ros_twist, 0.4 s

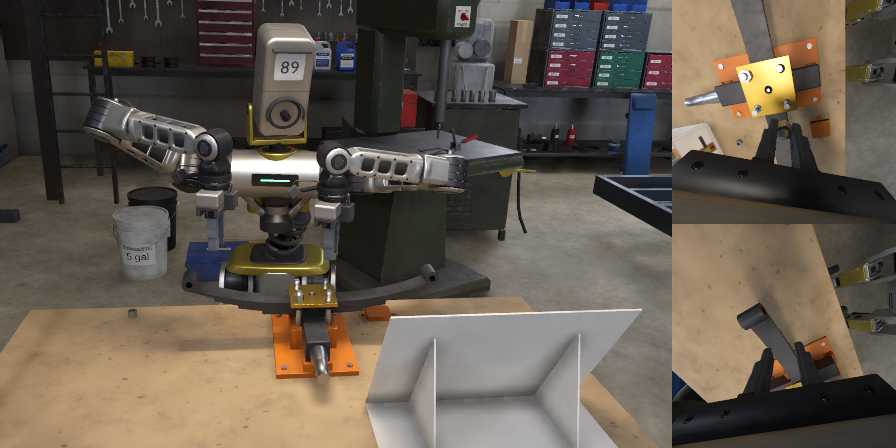R 395 -108 233, 0 0 -100, -99 16 0, 30. L 380 138 208, 1 0 -100, -95 32 0, 18. Base. Camera 1661 92 720, -94 4 -33, 3 100 3

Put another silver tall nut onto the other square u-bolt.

right_twist: {linear: {x: 0.000, y: 0.000, z: 0.000}, angular: {x: 0.00, y: 0.00, z: 0.00}}
right_gripper: {position: 0.030}
left_twist: {linear: {x: -0.012, y: -0.016, z: -0.053}, angular: {x: -0.01, y: 0.01, z: 0.14}}
left_gripper: {position: 0.000}
cmd_vel: {linear: {x: 0.000, y: 0.000}, angular: {z: 0.000}}
